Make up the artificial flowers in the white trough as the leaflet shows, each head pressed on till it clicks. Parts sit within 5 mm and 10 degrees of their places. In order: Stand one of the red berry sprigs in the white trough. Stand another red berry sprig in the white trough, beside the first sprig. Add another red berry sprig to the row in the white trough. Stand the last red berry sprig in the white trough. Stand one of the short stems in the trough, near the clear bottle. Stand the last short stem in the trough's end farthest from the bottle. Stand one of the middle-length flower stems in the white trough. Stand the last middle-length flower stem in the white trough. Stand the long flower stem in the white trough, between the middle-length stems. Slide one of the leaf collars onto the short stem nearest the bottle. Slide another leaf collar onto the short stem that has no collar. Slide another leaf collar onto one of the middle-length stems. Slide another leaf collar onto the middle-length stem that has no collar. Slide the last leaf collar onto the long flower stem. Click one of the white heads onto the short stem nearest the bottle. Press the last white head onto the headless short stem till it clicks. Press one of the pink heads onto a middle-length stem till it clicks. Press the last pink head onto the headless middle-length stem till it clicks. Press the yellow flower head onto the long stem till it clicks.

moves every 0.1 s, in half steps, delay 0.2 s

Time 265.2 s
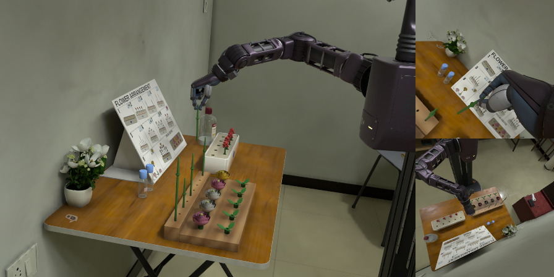C518 R501585608491600500400491504000t512533604i514547606m505536557r492535551l482533547e585536641

R538486613
R539490612500498500500
R542494611
R543500609
R543508609
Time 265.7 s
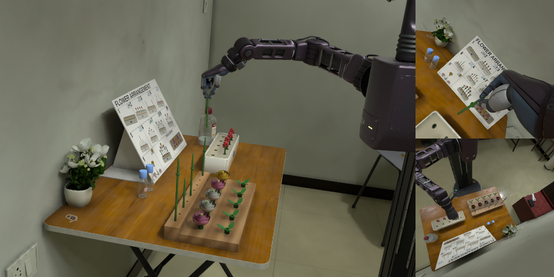C518 R510582636491600500400491503000t512533604i514547606m505536557r492535551l482533547e601540649

R543514609
R541522606503500499500
R541532601
R539540594
R535546582
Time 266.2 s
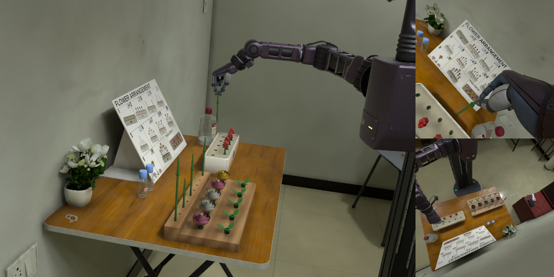C518 R520585662491600500400491503000t512533604i514547606m505536557r492535551l482533547e612545653

R528548566
R521546552
R515538536t501504499l500501499
R510528521e491500499
R505518510e496498499
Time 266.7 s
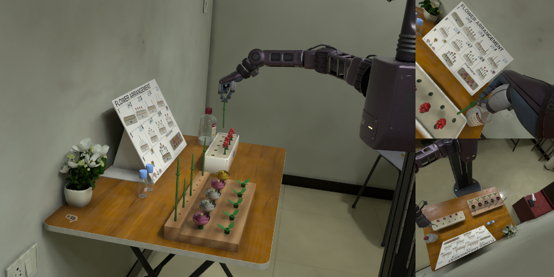C518 R527596680491600500400491503000t512533604i514547606m505536557r492535551l482533547e614547653

R502510504e496498499
R501508498e497502501
Re500502500
hold
R501498498
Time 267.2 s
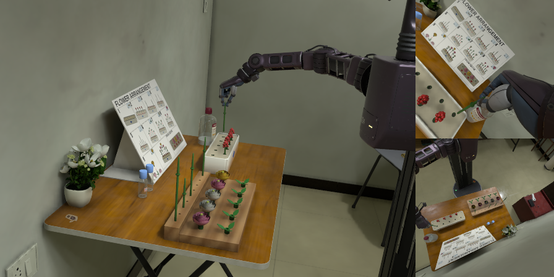C518 R528600683491600501400491503000t513533605i514547606m505536557r492535551l482534546e613547653

hold
hold
hold
hold
hold
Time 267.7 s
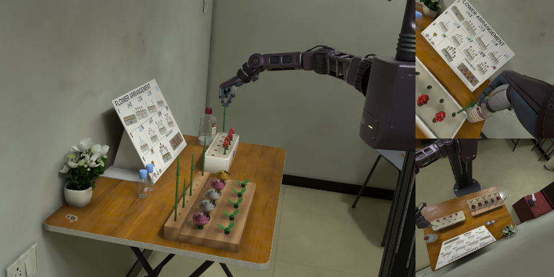C518 R528600683491600501400491503000t513533605i514547606m505536557r492535551l482534546e613548653

R501498496
hold
R501496496
hold
hold
hold
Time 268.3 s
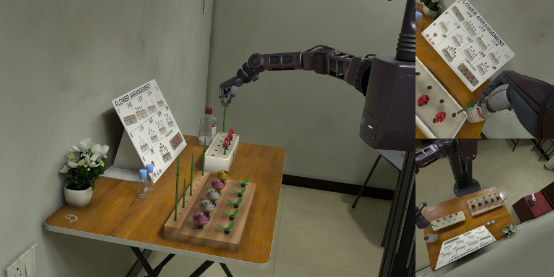C518 R528600682491600501400491503000t513533605i514547606m505536557r492535551l482534546e613548653

R502500497
R502504497
R502508497
R501508496
R501508496
R501508496
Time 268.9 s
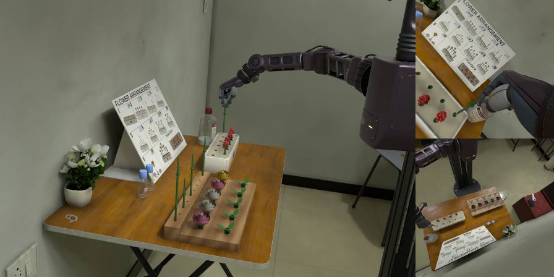C518 R528601682491600501400491503000t513533605i514547606m505536557r492535551l482534546e613548653

R502510497
R502510497
R501512498
R501512498
R499512497
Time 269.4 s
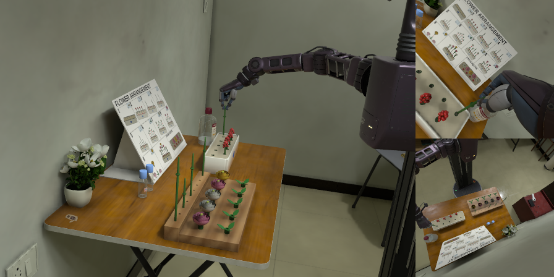C518 R528604682491600501400491503000t513533605i514547606m505536557r492535551l482534546e613548653

R501510496
R501510496
R502510497
R503512499
R503512499
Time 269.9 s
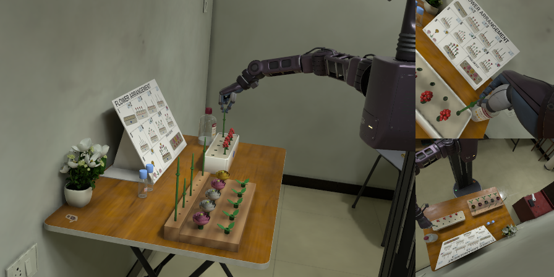C518 R528607682491600501400491503000t513533605i514547606m505536557r492535551l482534546e612549653

R501510498
R501510498
R501510498
R502510497
R502512497
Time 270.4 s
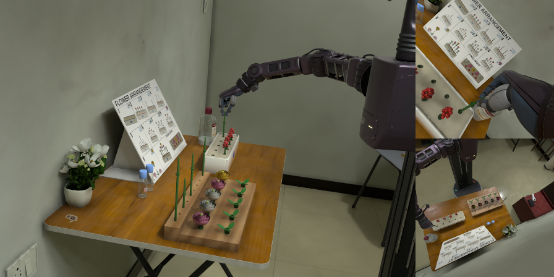C518 R528610682491600501400491503000t513533605i514547606m505536557r492535551l482534546e611550652

R504512498
R501510498
R501510498
R501510498
hold
